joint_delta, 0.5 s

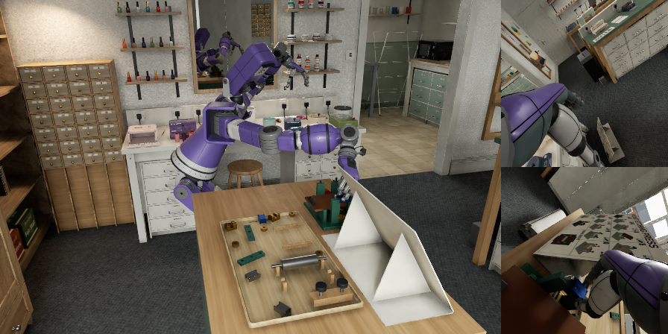R joints 118 50 -78 49 39 -100 56, 555 -572 978, -37 -12 -92, 30 -96 1, 8, tips 16 32 123, 16 65 125, 6 45 63, -10 43 56. L joints 148 78 -64 112 85 -114 47, 402 380 1205, 0 0 -100, -94 -34 0, 96, tips 15 12 123, 21 -106 124, 4 -106 125, -13 -107 122. Torso joints 374. Base. Camera 374 -1795 1580, -11 92 -37, 99 11 -2

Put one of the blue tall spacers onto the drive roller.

R485500503500500507511492t505538480i507461479m500500500r500500500 B500500500
